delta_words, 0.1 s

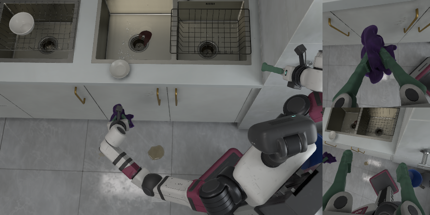R 349 1135 508, -30 79 54, 93 36 -1, 100. L -269 1501 449, -9 81 58, 99 -1 17, 10. Camera 2344, -5 95 31, 100 5 0

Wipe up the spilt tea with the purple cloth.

R right 0 L left 25 down 12 near 18 ccw 3 close 4
